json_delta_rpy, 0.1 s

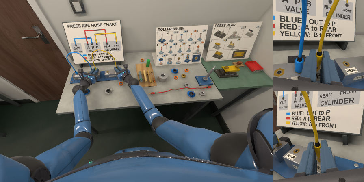R 735 81 81, 84 52 -16, 53 -85 0, 14. L 735 242 80, 93 -34 -16, -34 -94 0, 14. Base. Camera 100 -7 696, 55 -6 -83, -10 -99 0

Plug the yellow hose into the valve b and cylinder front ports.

{"right": {"position": {"x": 0.0, "y": -0.8, "z": -4.8}, "grip": 0.00}, "left": {"position": {"x": -0.2, "y": 0.1, "z": -4.8}, "grip": 0.00}}
